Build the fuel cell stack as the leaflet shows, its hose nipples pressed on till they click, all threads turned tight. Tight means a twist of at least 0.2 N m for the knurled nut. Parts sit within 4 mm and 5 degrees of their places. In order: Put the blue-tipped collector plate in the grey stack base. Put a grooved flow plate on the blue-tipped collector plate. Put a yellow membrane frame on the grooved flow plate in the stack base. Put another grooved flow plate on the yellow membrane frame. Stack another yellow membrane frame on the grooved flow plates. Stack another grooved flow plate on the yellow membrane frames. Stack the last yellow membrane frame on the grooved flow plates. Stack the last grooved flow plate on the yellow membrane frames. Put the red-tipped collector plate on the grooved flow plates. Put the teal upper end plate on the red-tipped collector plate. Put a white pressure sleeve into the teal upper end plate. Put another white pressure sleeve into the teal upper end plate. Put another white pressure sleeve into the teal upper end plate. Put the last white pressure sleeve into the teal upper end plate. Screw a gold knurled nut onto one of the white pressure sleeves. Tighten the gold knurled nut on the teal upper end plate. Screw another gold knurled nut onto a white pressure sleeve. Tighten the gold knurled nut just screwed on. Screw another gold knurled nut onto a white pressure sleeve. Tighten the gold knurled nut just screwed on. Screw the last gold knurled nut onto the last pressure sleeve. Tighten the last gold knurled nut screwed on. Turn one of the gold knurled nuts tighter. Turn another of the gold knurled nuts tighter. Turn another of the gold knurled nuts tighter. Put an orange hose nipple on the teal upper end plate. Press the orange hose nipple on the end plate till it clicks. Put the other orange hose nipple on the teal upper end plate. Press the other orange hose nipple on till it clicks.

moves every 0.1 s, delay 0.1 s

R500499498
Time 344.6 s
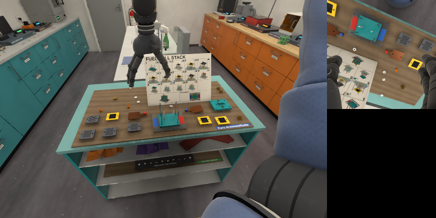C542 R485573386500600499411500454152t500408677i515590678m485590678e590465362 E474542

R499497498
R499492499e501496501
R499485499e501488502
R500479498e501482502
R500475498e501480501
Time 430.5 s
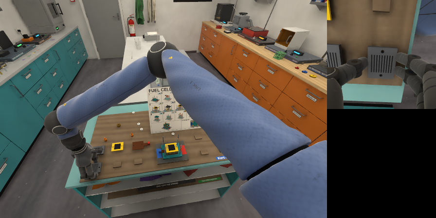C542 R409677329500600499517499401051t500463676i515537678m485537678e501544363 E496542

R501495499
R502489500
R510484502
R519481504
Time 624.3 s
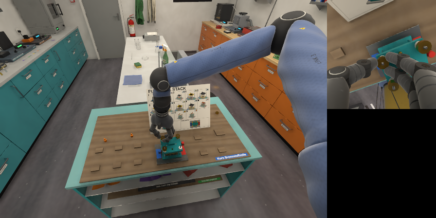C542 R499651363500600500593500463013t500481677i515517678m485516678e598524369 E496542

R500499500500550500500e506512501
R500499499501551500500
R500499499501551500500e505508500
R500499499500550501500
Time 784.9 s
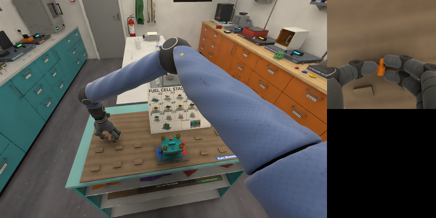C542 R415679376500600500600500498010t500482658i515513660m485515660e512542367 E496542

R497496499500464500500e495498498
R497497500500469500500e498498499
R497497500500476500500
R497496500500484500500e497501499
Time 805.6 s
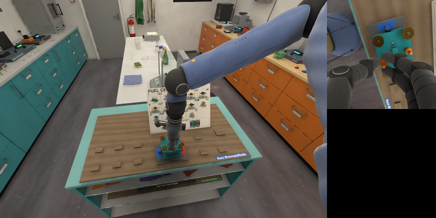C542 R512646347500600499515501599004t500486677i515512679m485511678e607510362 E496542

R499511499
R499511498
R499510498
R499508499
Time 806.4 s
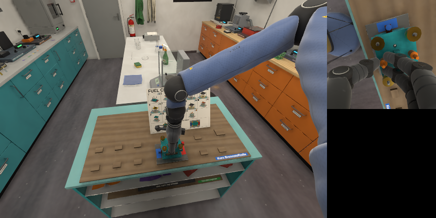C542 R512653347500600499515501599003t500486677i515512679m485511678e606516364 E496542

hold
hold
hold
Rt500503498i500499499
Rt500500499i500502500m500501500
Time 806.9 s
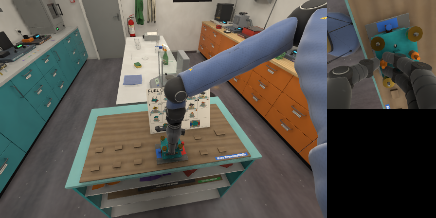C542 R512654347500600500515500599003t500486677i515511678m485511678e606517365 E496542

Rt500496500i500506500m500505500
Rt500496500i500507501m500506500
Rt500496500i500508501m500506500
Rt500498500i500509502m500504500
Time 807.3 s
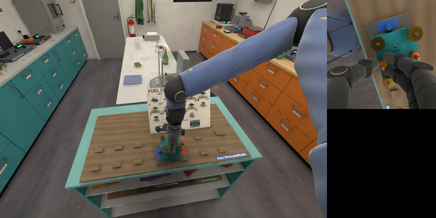C542 R512654347500600500515500599008t500483677i515511676m485515678e606517365 E496542

Ri500510502m500503500
Ri500511503
R499497500i500511503e501498499
R499493500i500512504e502493497
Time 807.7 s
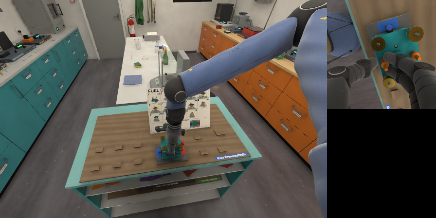C542 R512654347500600499515501599013t500481677i515513676m485519678e606517365 E496542

R499488500i500512504m500499501
R499485500
R499482500m500498500
R499483501i500496499
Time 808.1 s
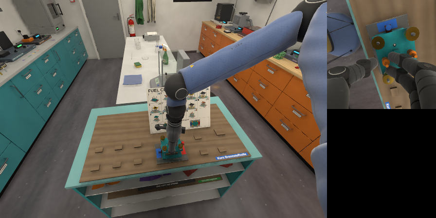C542 R512650347499600500515501599018t500481677i515524680m485519679e606513363 E496542

R500487505i500493498
R501494511
R501499513i500496499
R501501510
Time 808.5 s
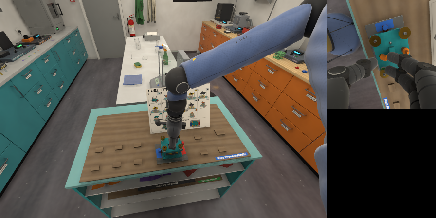C542 R513645350500600500515500599016t500481677i515519679m485518678e608510362 E496542

R500501506
hold
hold
hold
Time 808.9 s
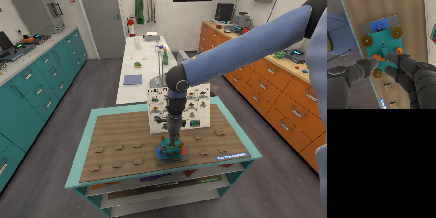C542 R513646353500600499515501599015t500481677i515518678m485518678e609510361 E496542

hold
R499495499
R499490499
R499489498
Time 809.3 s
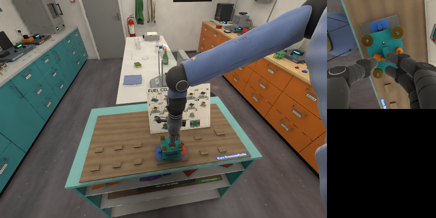C542 R513645353500600499515501599015t500481677i515518678m485518678e609510361 E496542

R499490498
R499494499
hold
hold
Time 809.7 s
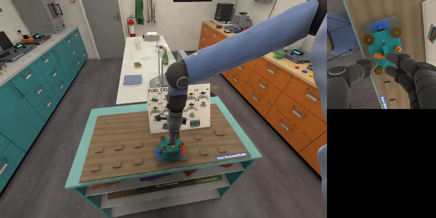C542 R513642353499600500515500599015t500481677i515518678m485518678e610508360 E496542

hold
Rt500490503i500510503m500510503
Rt500470507i500533507m500533507
Rt500442504i500555504m500555504
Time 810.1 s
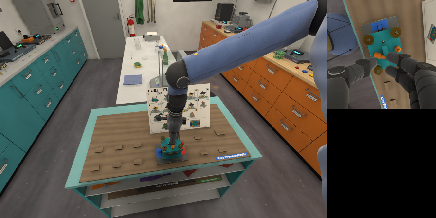C542 R513642353500600499515501599025t500476679i515523680m485523680e610508360 E496542

Rt500442498i500556498m500556498
Rt500458493i500542493m500542493
Rt500479494i500523494m500523494
hold
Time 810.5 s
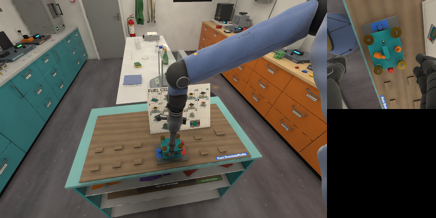C542 R513642353500600499515501599149t500413679i515584680m485584680e610508360 E496542

hold
R499499499500503500500t500503499i500497499m500497499
R499499499500507500500t500512500i500489500m500488500e501498499
R499499499500511500500i500489499
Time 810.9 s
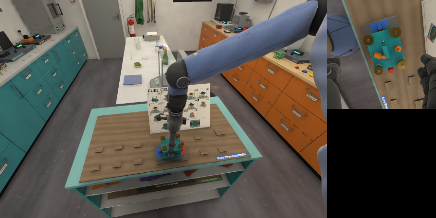C542 R513642353499600499518501598152t500411677i515587679m485587679e610508360 E496542

R499498499500514500500t500510499i500489499m500490499
R499499498500517500500t500508499i500489499m500490499
R499499498500519500500t500507500i500488500m500489500
R499499498500520500500t500506500i500487500m500488500
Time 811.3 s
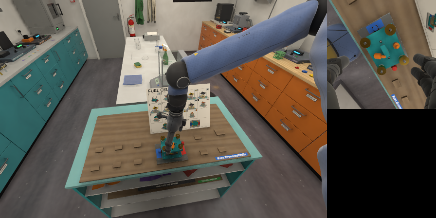C542 R513642353499600499539501592125t500425677i515572678m485572678e610508360 E496542

R499498499500521500500t500506500i500487500m500488500
R499499499500521500500t500507500i500487500m500488500
R499499499500521500500t500508500i500487500m500488500
R499499498500521500500t500509500i500487498m500488500e503503500
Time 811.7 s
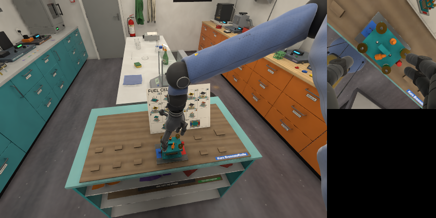C542 R513642353499600499565501576102t500432677i515556678m485558678e610510361 E496542

R499499498500521500500t500509500i500488493m500488497
R499499498501520500500t500509500i500488488m500488491
R499499499501520500500t500510500i500487485m500487485
R499498499500521500500t500510500i500489489m500488485
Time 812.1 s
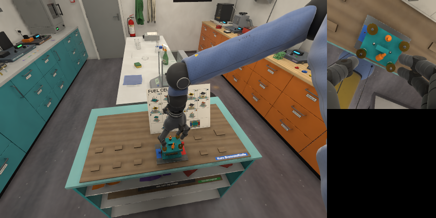C542 R513642353499600500585501553075t500443677i515539669m485542672e611511361 E496542

R500499499500521500500t500511494i500490494m500490491e504502499
R500499499500521500500t500512488i500498498m500491496
R499499498500521500500t500512484i500496499m500497499
R499499498500521500500t500512487m500497499
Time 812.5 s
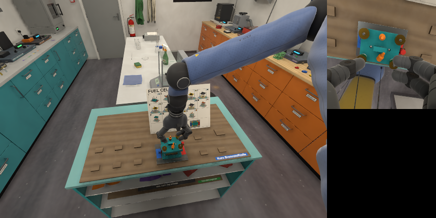C542 R513642353499600500597501524048t500459669i515529660m485529660e611512361 E496542

R499499499500521500500t500510493m500498500
R499498499500520500500t500507497i500499500e504502499
R499498499500520500500t500495504i500499500m500499500
R499499498500521500500t500495503i500498500m500498499
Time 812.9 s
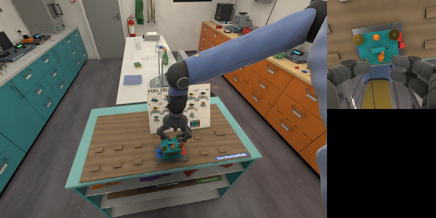C542 R513642353499600500600501494034t500470658i515527660m485527660e612513361 E496542

R499499498500521500500t500503499i500500501m500499500
R499499499500521500500m500500501
R499499499500521500500i500501500m500501500e503502499
R499499498501521500500
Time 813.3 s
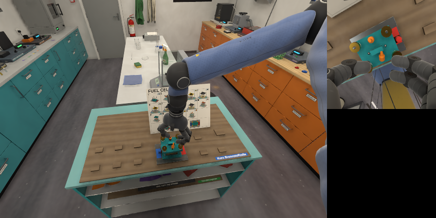C542 R513642353499600500593500463033t500471659i515526660m485526660e612514361 E496542

R499499498501520500500t500501500
R499499498500520500500
R500499498500521500500
R500499499500521500500e504501499
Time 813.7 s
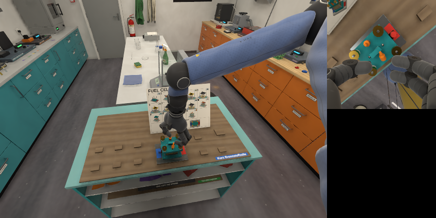C542 R514642352500600500577501437032t500472659i515527660m485527660e612514361 E496542

R499499499500521500500
R499498498500521500500
R499499498500521500500
R499499499500521500500
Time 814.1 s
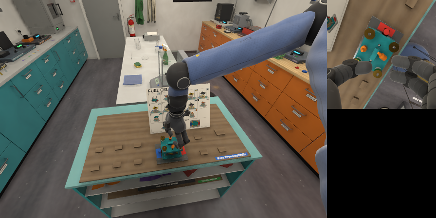C542 R514642352500600501554501416032t500472659i515527660m485527660e612515361 E496542

R499499499500520500500
R499498499500520500500e504501499
R499499498500521500500
R499499498500521500500
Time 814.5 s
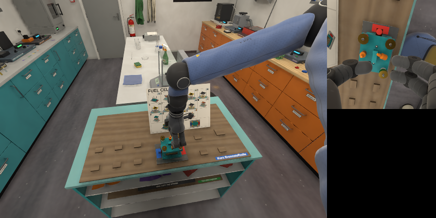C542 R514642352500600500526500403032t500472659i515527660m485527660e613516361 E496542

R499499498500520500500
R499499499500518500500
R499499499500515500500
R499499499500512500500
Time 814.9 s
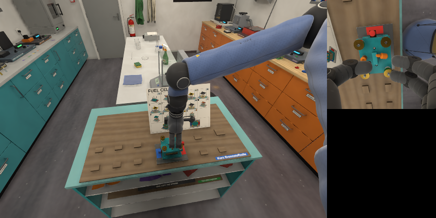C542 R514642352500600500498500400032t500472659i515527660m485527660e613517362 E496542

R499499498500508500500e503500499
R499499498500504500500
hold
hold
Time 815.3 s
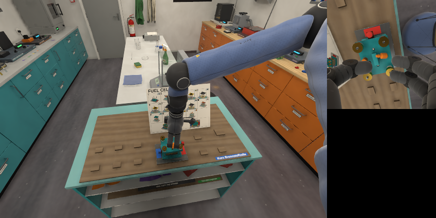C542 R514642352500600500488500401032t500472659i515527660m485527660e613517362 E496542

hold
R499504499
R499510499
R499516499
R500518500
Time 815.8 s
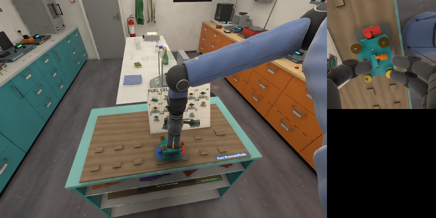C542 R514645352500600500488500401032t500472659i515527660m485527660e613519362 E496542

R500518500
R499517499
R499512498501499500500
R499506498
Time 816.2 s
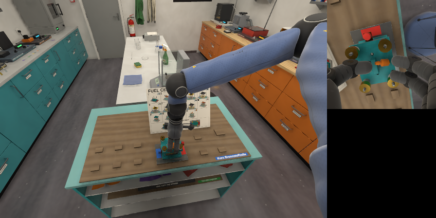C542 R514653352500600500488500401032t500472659i515527660m485527660e612525364 E496542

hold
R499500499
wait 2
R499500498
R499502497e501501500
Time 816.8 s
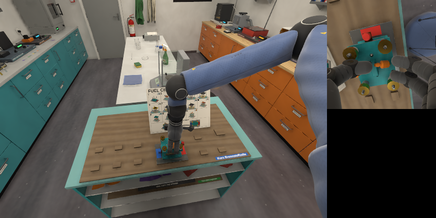C542 R514654352500600501489501401032t500472659i515527660m485527660e612527364 E496542

R499502497
R499501497
R499500497
R498499497
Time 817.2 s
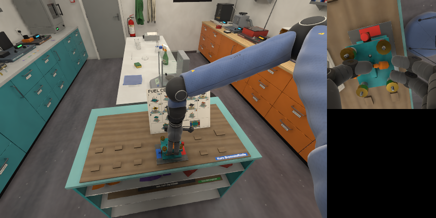C542 R514656351500600501489501401032t500472659i515527660m485527660e611527365 E496542

hold
R499499498
hold
hold
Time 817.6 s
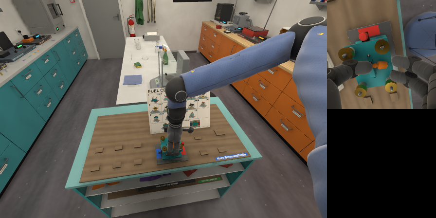C542 R514656351500600501489501401032t500472659i515527660m485527660e611527365 E496542

hold
hold
R498499498
hold
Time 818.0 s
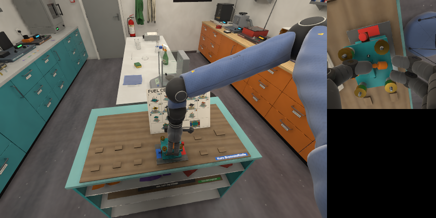C542 R514656351500600501489501401032t500472659i515527660m485527660e611528365 E496542

hold
hold
R499498498
R499497497
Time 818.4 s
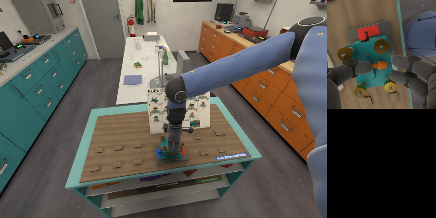C542 R514656350500600501489501401032t500472659i515527660m485527660e611528365 E496542

R499497497
R499497497
hold
hold
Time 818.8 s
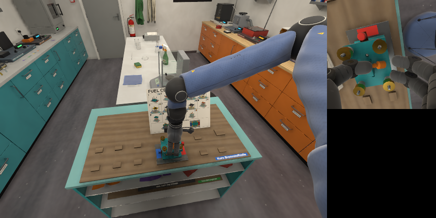C542 R514655350500600501489501401032t500472659i515527660m485527660e611527365 E496542

hold
R499499498
R498498497
R498497497
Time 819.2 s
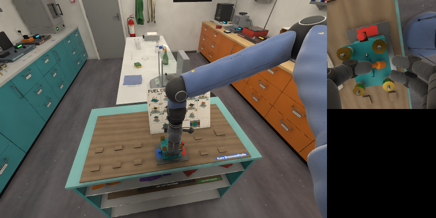C542 R514655349500600501489501401033t500472659i515527660m485527660e611527365 E496542

R498497497
hold
hold
hold
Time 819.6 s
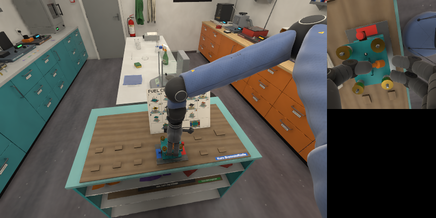C542 R514655349500600501489501401033t500472659i515527660m485527660e610527365 E496542

R499499498
R499498497
R499497497
R499497497
R498498497t500501500
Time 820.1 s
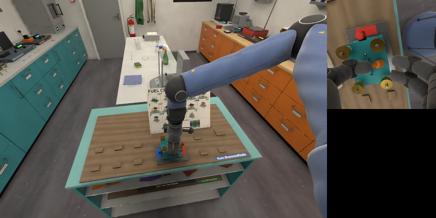C542 R514654349500600501489501401033t500472659i515527660m485527660e610526365 E496542

hold
hold
hold
R499499498
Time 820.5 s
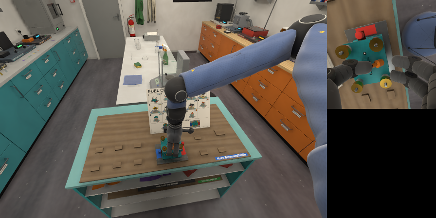C542 R513654348500600501489501401032t500472659i515527660m485527660e610526365 E496542

R499498498
R499498497
R499498497
R499498497
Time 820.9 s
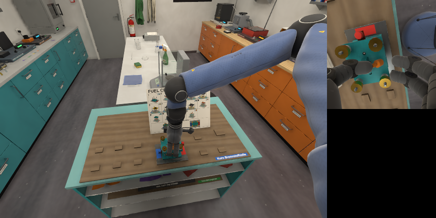C542 R513654348500600501489501401032t500472659i515527660m485527660e610526365 E496542

R498498497
R498498497
R498498497
hold
